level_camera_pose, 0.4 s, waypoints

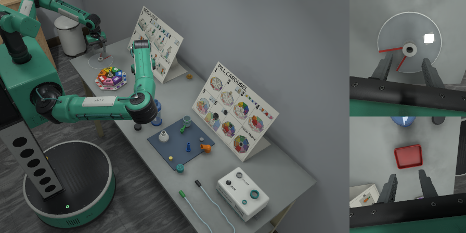R -144 1036 1116, 0 100 1, -81 0 -58, 42. L -465 1168 1532, 0 100 -1, -91 0 -42, 57. Base. Camera 1239, 1 76 65, 100 -1 0
R464759529500600501419500442042 L384792633500600499409500458057 B500500500

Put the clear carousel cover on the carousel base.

L383805632501600499409500458057
